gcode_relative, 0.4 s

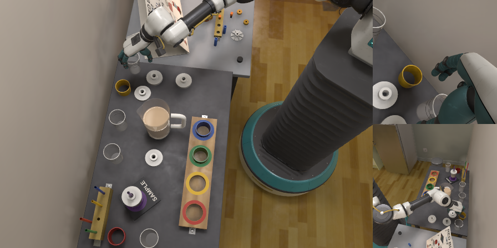R 414 -676 166, 0 1 -100, 76 -65 -1, 76, tips 15 1 125, 24 92 125, 7 92 125, -10 40 66, -21 40 59. Base. Camera 838 -123 1275, -28 -22 -93, -61 80 0

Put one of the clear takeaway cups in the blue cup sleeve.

G91 G1 X-17.6 Y-51.4 Z-22.3 A-0.4 B0.2 C-0.6 S76.1
